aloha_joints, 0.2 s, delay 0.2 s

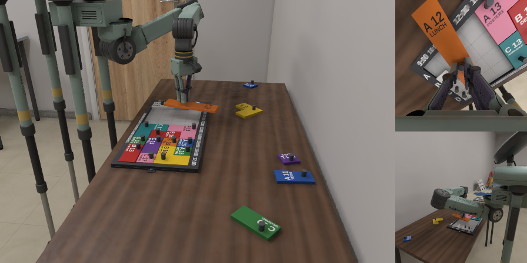R joints -48 108 77 138 69 86 -47, 506 -130 83, 0 0 -100, -69 -72 0, 13. Torso joints 548. Base. Camera 677 -1278 517, -9 89 -44, 99 11 1
[-0.835, 1.877, 1.338, 2.404, 1.197, 1.500, -0.825, 0.11, 0.548, 0.000, 0.000, 0.000]

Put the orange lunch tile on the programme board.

[-0.593, 1.880, 1.335, 2.459, 1.191, 1.476, -1.320, 0.00, 0.547, 0.000, 0.000, 0.000]
